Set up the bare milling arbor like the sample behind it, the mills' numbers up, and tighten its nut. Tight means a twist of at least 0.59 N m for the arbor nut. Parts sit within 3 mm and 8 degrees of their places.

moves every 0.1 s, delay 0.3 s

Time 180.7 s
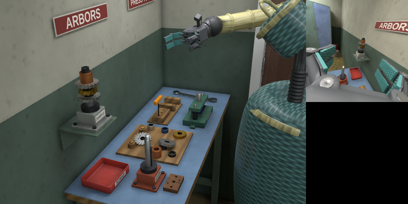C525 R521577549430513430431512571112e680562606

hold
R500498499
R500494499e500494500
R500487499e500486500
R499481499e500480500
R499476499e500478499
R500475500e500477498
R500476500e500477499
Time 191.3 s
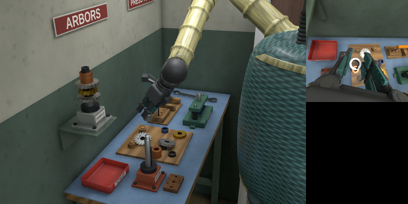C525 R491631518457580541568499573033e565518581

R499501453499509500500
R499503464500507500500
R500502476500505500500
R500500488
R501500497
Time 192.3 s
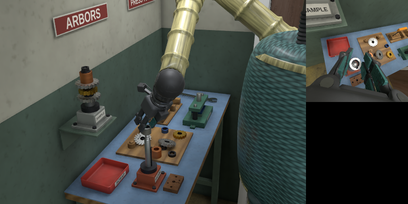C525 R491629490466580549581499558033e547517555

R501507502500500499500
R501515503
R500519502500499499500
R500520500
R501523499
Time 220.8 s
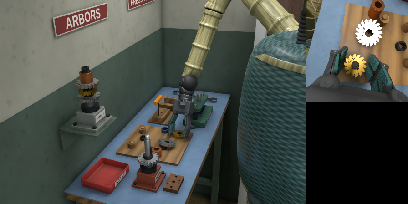C525 R524682561478589460413501549061e583520596

Re495498495
Re491496490
Re490495489
Re489495488
R500495499e492491486
R499484499500501500500e500483484
R497475495500505500500e507478484
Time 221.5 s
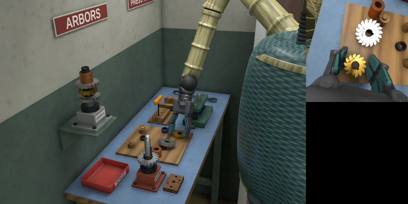C525 R524682561478589460413501549061e580519593

R494474489500512500500e512479489
R492478483500516500500e515485495
R491482482500518501500e517489500
R491482481500519501500e518493503
R491482481500519500500
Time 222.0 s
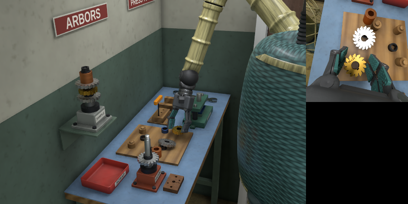C525 R522674559475589462417501556061e581510586

R491481482499519500500
R490482481499519501500
R491483481500519501500
R491483482500519501500
R491482482499518501500
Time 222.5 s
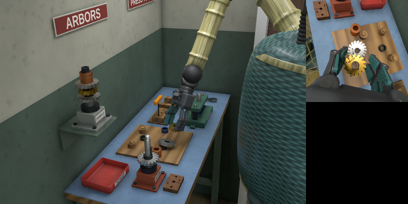C525 R518665549464590474442500581061e589506587

R490482482499518500500
R491482481500519500500
R491482481500519500500
R491482481500519501500
R491483481500518501500
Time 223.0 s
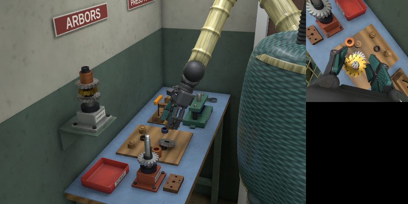C525 R513656540457589488473500596061e596510595

R491483481500518500500
R490482481499519500500
R490482480499519500500e482486474
R491484480500518500500e481485471
R491485481500518500500e481487470
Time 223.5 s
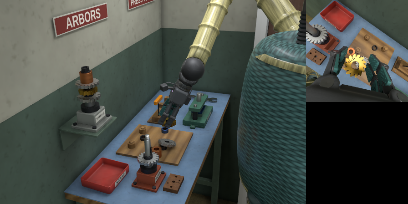C525 R508646529455589506512500599061e589507588

R491485481500519501500
R491486480500519500500
R491488480500519500500
R490488480500519500500
R490490479500518500500
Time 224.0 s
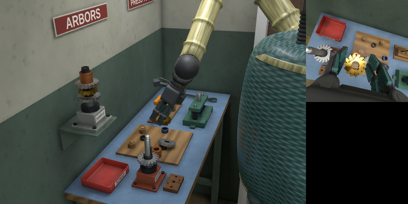C525 R503637519460589521546500589061e578500572

R491492478500518500500
R490494478500519501500
R489496477500519501500
R489499477500518500500
R490501477499518500500
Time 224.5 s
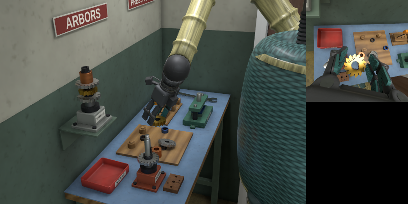C525 R499633509469589532571499570061e570497558

R490502477499518500500e478509476
R491502480500515500500e479512485
R494501485500511500500
R496500491499507500500
hold
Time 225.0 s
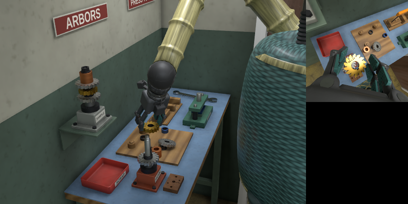C525 R493632497482589541591500541061e559499543

R500499499500501500500
hold
hold
hold
hold
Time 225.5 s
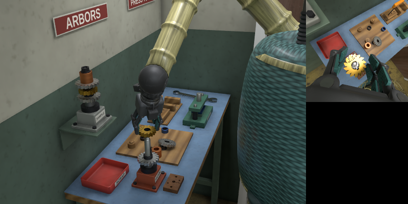C525 R491633492487589543595499530061e554502540

hold
R500506500
R500513500500500501500
R500517500
R501518499e487516506
R501521499e482524515
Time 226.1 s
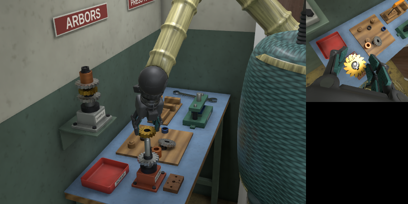C525 R491635493487589543595499530061e553502539

R500523501e483522510
R500521500e487515501
R501519500
R501518500
R501518500e488518505
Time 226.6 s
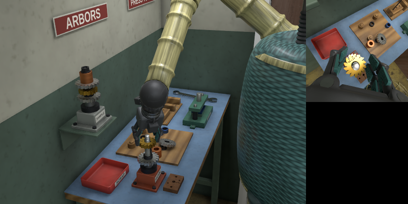C525 R491646493486589543595500530061e546511542

R500516500e488522513
R500512500e490519512
R500505500e495510507
R501502500
hold
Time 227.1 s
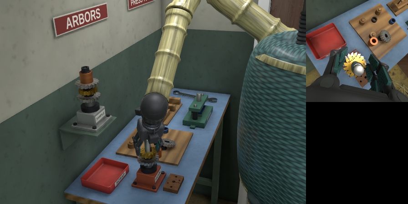C525 R491655493486589543595500530061e540519543

hold
R501503500500500500518
hold
hold
hold
hold
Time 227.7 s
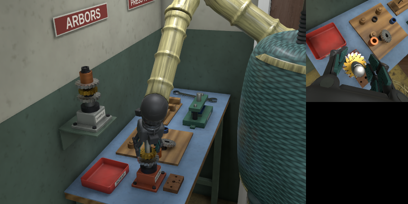C525 R491656493486589543595500530063e539521545

hold
R500489499
R500478498500500500471
R501467497
R502462498
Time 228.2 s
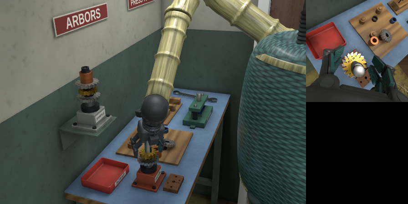C525 R491656492486589543595500530079e539521545

R500462507500501500500
R499470519500502500500
R497490534499503499500
R495510544499504499500
R494521547499504500500
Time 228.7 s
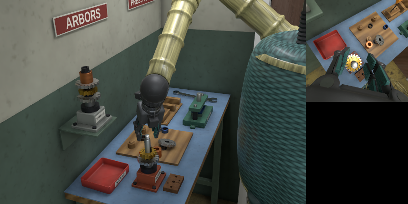C525 R491637495486589543596500529050e550511551

R494522546500503500500
R495522545500503500500
R496523545500504500500
R495524546499504500500
R495524545499503500500
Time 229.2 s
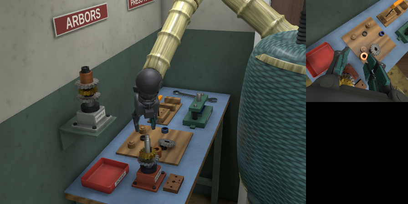C525 R488646519490590542597500523050e554517565

R495525544499503501500
R495526543500504501500
R495527540500504500500
R496527535500503500500
R497521527500502500500
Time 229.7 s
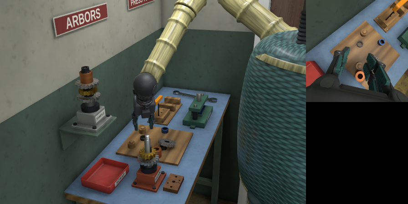C525 R485660543493591541599501516050e556526579

R498514518
R499506509
hold
R500500500
hold
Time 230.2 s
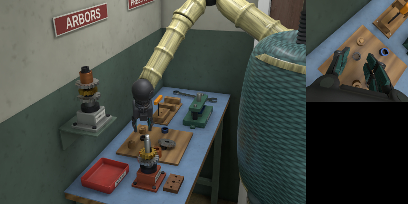C525 R484669556495591541599500513050e556533584

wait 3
R501509503
R502518507
R502523509
R500521509
R500519508
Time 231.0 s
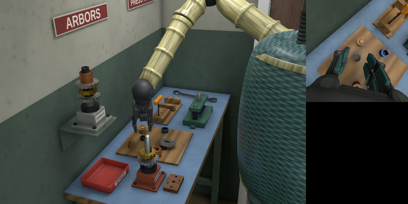C525 R484671557494591541599500513050e556534585

R500515507
R500508504
hold
hold
R500500500500501500479
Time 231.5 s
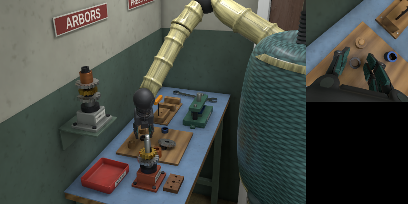C525 R484682562495591541599500513050e553541587

hold
R500500500
hold
hold
hold
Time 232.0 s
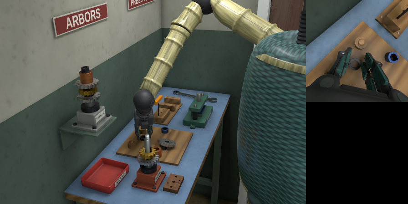C525 R484682562495591541599500512033e553541587

R500488499500499500500
R500477497500497500500
R501475492500491500500
R501480486500485500500
R501484484500482500500
R501486484500481500500
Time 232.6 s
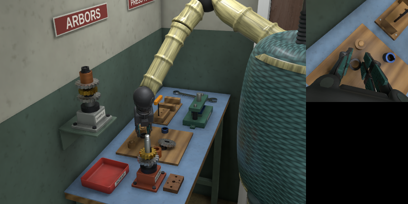C525 R484678561494591541599500514033e555538587

R501486483500480500500
R501485483500481500500
R501485483500481500500
R501486483499481500500
R501485484499481500500
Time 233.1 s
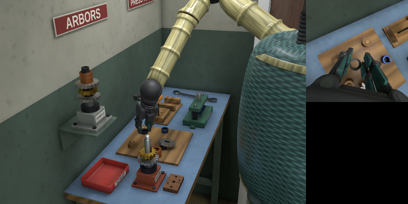C525 R485669553481591537589501545033e560530586

R501485484500481500500
R501486483500481500500
R501486483500481500500
R501486484500481500500
R501486483500481499500
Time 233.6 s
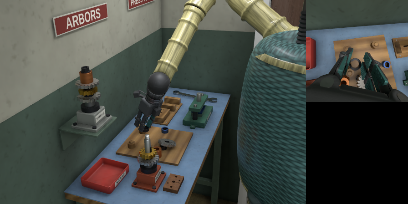C525 R485661545469591528568501573033e566524587

R501485483500481499500
R501485483499481500500
R502486483499481500500
R502486484500481500500
R501485483500481500500
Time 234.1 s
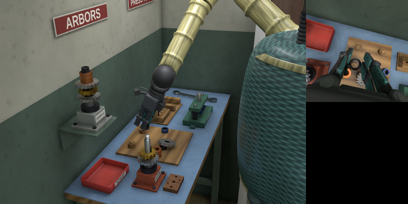C525 R486653535462591515538501592033e572518587

R501485482500481500500e511496504
R501486483500481500500
R501486484499481500500
R501486483499481500500
R502487483500481499500
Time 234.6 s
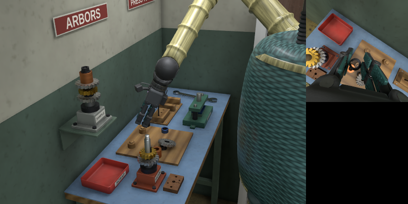C525 R487645526459591501504501600033e578515588

R502488483500481499500
R501488482500480500500
R501489482500480500500
R502490482500481500500
R502492481499481500500
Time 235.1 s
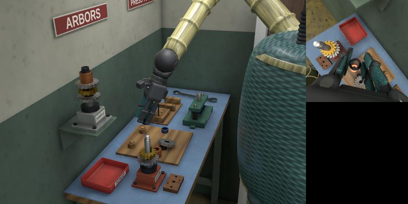C525 R488638517462591486469502595033e582515592

R502493481499481500500
R502494481500481499500
R502495480500481500500
R502497479500481500500
R502499479500481500500
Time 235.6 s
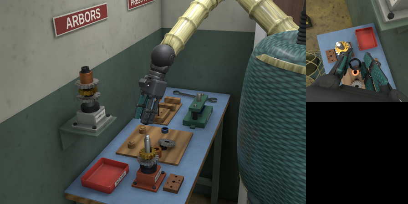C525 R489633507469591473437502578033e582525600

R502501479500481499500
R502503478500481499500
R502503478500481500500
R502502480500483500500
R502501484499487500500
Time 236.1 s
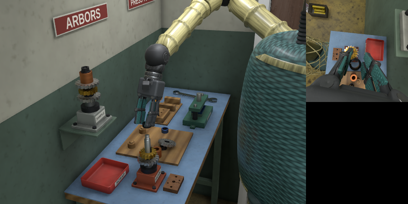C525 R490631496482591463412502548033e572540603

R502501489499491500500
R501501495500495500500
hold
R500499499
hold
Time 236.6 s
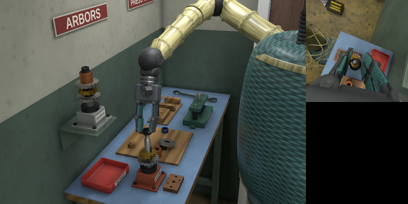C525 R491632487492591459403503525033e567547603

hold
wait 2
R499507501500501501500
R498514501499501501500
R499518501499501501500
R499519501
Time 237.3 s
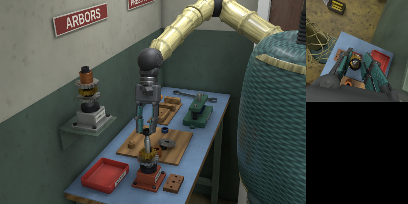C525 R491633487492591459403502524033e566547602

R500521500
R500524499
R500522500
R500518500
R500515500
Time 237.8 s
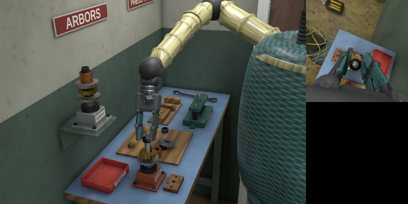C525 R491643487490591459403501525033e563553603

R500512500
R500506500
R500502500
hold
hold
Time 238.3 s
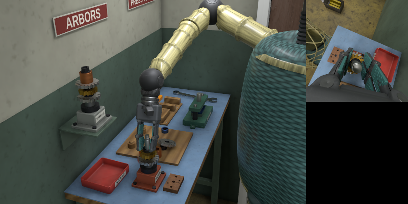C525 R491652487490591459403501525033e561556603

R500501500500499500517
hold
R500501500500500500500
hold
hold
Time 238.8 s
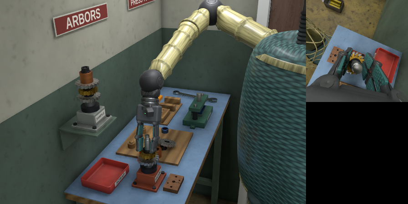C525 R491652487491591459403501525051e561556603

hold
R502490507
R504480514500501500540
R506477520500505500540
R507480521501510499540
R506490518501515499532
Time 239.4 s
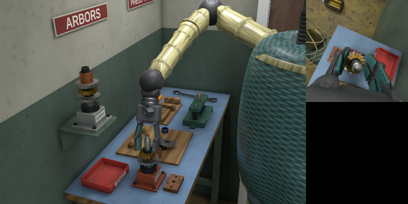C525 R491651488491591459403501525050e563556603

R505500514501518499500
R505505511500519498500e509474493
R504504511500519498500e508473491
R505504511501519498500
R505505511501519498500
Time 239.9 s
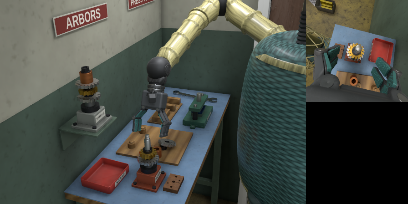C525 R494644498483591462411502545096e573546607

R505505511500519499500
R504505511500519499500
R505504511500519498500
R504505511500519498500
R504505511500519498500
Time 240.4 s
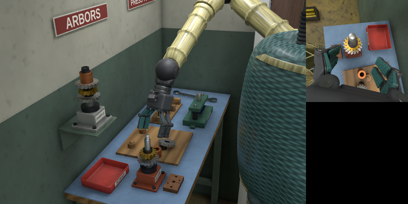C525 R497646504474592471432505573096e577532601

R505505511500519498500
R505505512500519498500
R505504511500519499500
R505505511499519499500
R505505511499519498500
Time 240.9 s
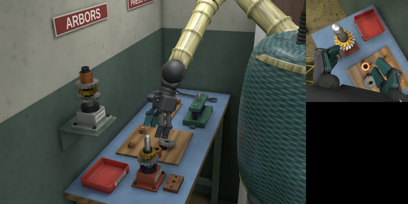C525 R499649511468593482466507594096e578522595

R505505511499519498500
R505505511499519499500
R505505511499519499500
R505505511499519499500
R505505511499519499500
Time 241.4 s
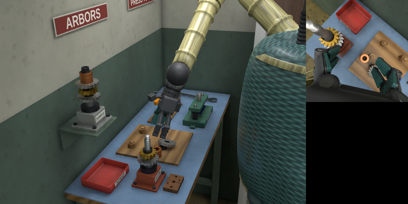C525 R502652517467594491497509600096e579520594

R505505511499519499500
R505505511499519499500
R505506511498519499500
R505506511498519499500
R505506511499519499500
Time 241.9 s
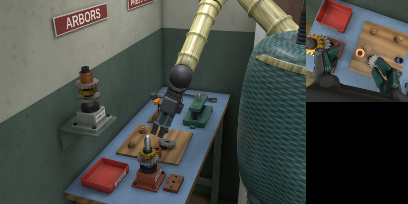C525 R504655523467594501532511594096e579522595

R504505510499519500500
R504505510498519500500
R505506511498519500500
R505507511498519500500e498503501
R504507510499519500500e496503500
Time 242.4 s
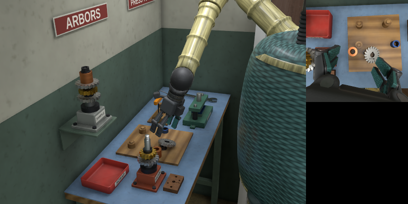C525 R507658529470595509563512576096e578524597

R504507509499519500500
R505507509498519500500
R505507510498519500500
R505508510499519501500
R504508509499519501500
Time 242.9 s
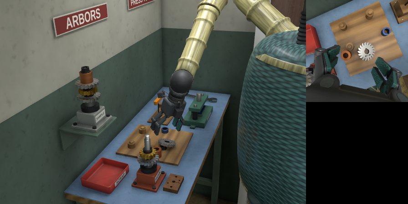C525 R509661534475595516586514549096e577527598

R504508509498519501500
R504508509498518501500
R505508509499518501500
R504507508499517501500
R503506506499514501500
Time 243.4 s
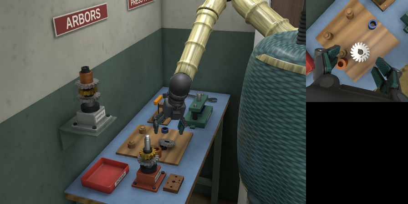C525 R512666540481596521598517511096e577533602

R502504505500509500500
R501502502500505500500
hold
hold
hold
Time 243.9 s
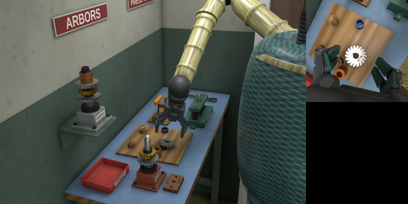C525 R514669544486596524597518487096e576536603

hold
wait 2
R499509503
R497519506
R496524507
R496523506
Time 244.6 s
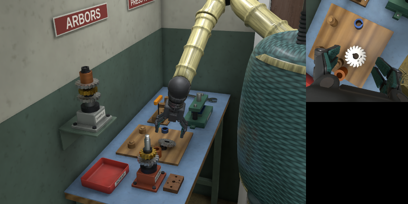C525 R514669544486596524597518486096e576536603

R498519505
R498515504
R499509502
hold
R500500500
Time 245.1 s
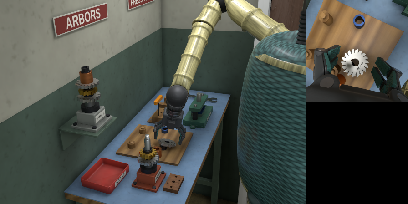C525 R512680547486596524597518486096e572544605

hold
R500499500500500500477
hold
hold
hold
